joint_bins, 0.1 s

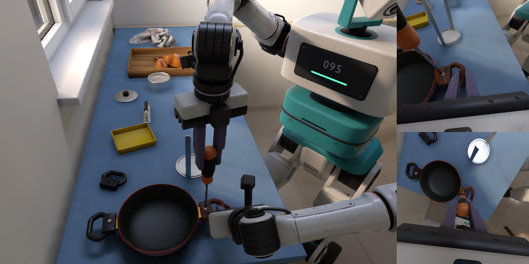R joints 125 0 -127 55 -41 86 150, 546 -42 234, 0 0 -100, -95 33 0, 28. L joints 84 14 -100 51 -42 77 -96, 503 -16 44, -37 -60 -71, -85 53 0, 13. Torso joints 264. Base. Camera 860 260 660, -53 -57 -63, -74 67 2

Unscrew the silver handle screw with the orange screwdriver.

127 129 130 129 125 128 117 37 128 128 128 128 128 128 128 0 128 128 128 128
